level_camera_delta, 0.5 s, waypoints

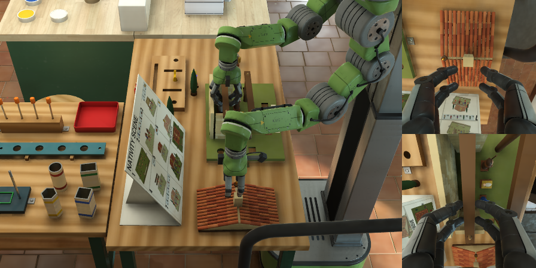R 92 1232 1377, -1 100 0, 100 1 1, 20, tips 18 -18 146, 18 18 146, -18 18 146, -18 -18 146. L 103 1246 1007, 0 100 0, 2 0 -100, 41, tips 18 28 147, 18 -29 146, -18 -29 146, -18 29 147. Base. Camera 1383, 0 71 70, 100 -1 0

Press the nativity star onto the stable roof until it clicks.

R497484508500500500505t500497500i500502501m500502500r500497500 L500500500500500500499t500500500i500500500m500500500r500500500 B500500500
